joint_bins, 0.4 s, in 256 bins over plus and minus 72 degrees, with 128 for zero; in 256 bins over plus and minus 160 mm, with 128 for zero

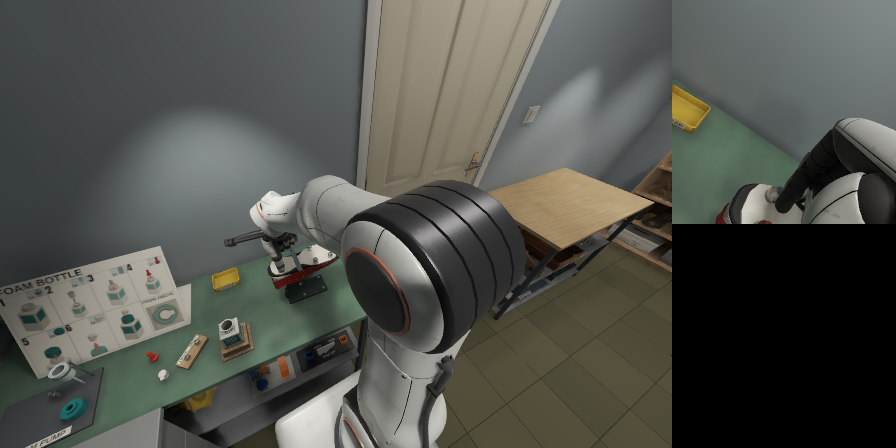R joints -6 -2 125 -27 33 19, 559 39 236, -11 -2 -99, 98 -14 -11, 17, tips 22 39 176, 22 93 178, 9 62 95, -14 59 84, -31 57 76. Torso joints 559. Base. Camera 16 117 835, 67 -36 -65, -47 -88 0

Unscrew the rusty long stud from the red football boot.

126 128 128 119 131 139 41 128 129 128 128 128 128 128 128 129 128 127 135 129 127 133 128 128 128 128
